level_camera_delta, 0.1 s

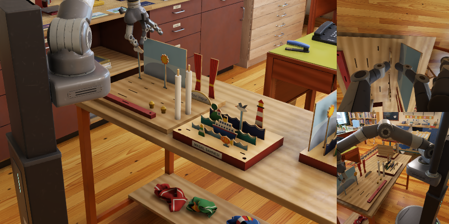R -138 704 2188, 9 99 9, 68 -13 72, 11, tips 0 -19 175, 30 122 160, 0 15 178, -30 121 160. Base. Camera 917, 0 44 90, 100 0 0

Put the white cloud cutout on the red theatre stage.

R500500500500500500517t500493500i500503498m500510501r500504497 B500500500
